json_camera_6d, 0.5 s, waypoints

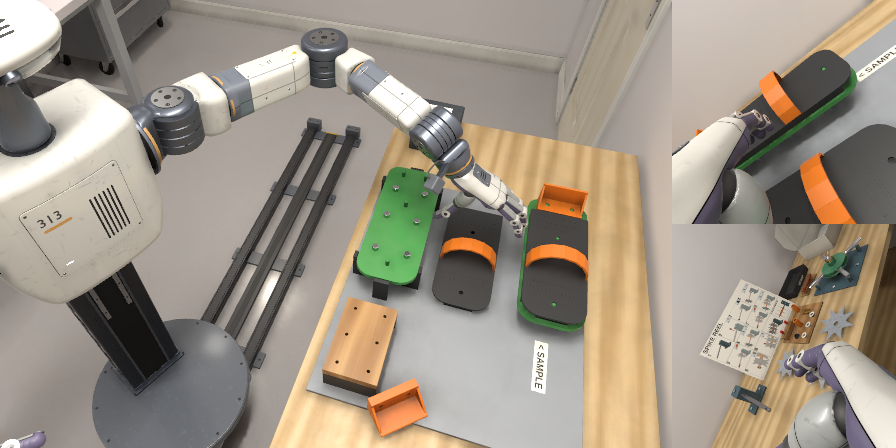R -301 273 496, 97 2 24, 8 92 -39, 96, tips 15 -12 123, 21 106 124, 4 106 125, -13 107 122, -28 104 102. L 276 5 1005, 4 67 74, -95 -20 24, 96, tips 15 32 111, 21 -124 112, 4 -124 114, -12 -124 110, -29 -120 90. Base. Camera 880, -1 -65 -76
{"right": {"position": [-0.301, 0.273, 0.496], "rotation": [0.225, -0.402, -0.888, 0.076, 0.916, -0.395], "gripper": 0.096, "thumb": [0.015, -0.012, 0.123], "index": [0.021, 0.106, 0.124], "middle": [0.004, 0.106, 0.125], "ring": [-0.013, 0.107, 0.122], "little": [-0.028, 0.104, 0.102]}, "left": {"position": [0.276, 0.005, 1.005], "rotation": [-0.309, 0.714, -0.628, -0.950, -0.203, 0.237], "gripper": 0.096, "thumb": [0.015, 0.032, 0.111], "index": [0.021, -0.124, 0.112], "middle": [0.004, -0.124, 0.114], "ring": [-0.012, -0.124, 0.110], "little": [-0.029, -0.120, 0.090]}, "base": [0.000, 0.000, 0.000]}

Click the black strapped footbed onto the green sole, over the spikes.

{"right": {"position": [-0.301, 0.273, 0.496], "rotation": [0.225, -0.402, -0.888, 0.075, 0.916, -0.395], "gripper": 0.096, "thumb": [0.015, -0.012, 0.123], "index": [0.021, 0.106, 0.124], "middle": [0.004, 0.106, 0.125], "ring": [-0.013, 0.107, 0.122], "little": [-0.028, 0.104, 0.102]}, "left": {"position": [0.277, 0.040, 1.046], "rotation": [-0.309, 0.714, -0.628, -0.950, -0.203, 0.237], "gripper": 0.096, "thumb": [0.015, 0.027, 0.115], "index": [0.021, -0.117, 0.117], "middle": [0.004, -0.118, 0.119], "ring": [-0.012, -0.118, 0.115], "little": [-0.028, -0.115, 0.094]}, "base": [0.000, 0.000, 0.000]}
